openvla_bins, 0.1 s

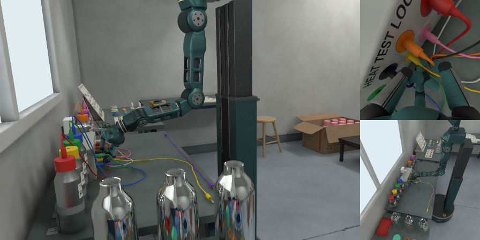R -331 168 1268, -43 88 21, 86 34 37, 16, tips 0 29 106, 9 5 152, -8 5 152. Base. Camera 447, -5 -98 -20

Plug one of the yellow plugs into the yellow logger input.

128 128 128 128 128 128 20 128 128 129 150 141 139 106 140 139 128 128 128
